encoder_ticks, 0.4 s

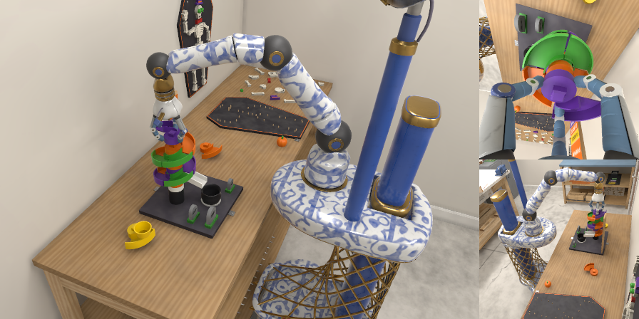R joints -20 33 4 72 -9 79 42, 549 172 301, -2 -13 -99, 96 -29 2, 52, tips 0 -34 146, 29 17 146, -30 18 146. Torso joints 577. Base. Camera -28 1091 999, 28 -75 -59, -93 -38 5
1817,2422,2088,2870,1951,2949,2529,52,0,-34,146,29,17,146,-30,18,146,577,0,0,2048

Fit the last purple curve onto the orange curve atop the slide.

1820,2422,2089,2897,1954,2916,2530,38,0,-7,135,-4,-4,127,3,-3,128,577,0,0,2048
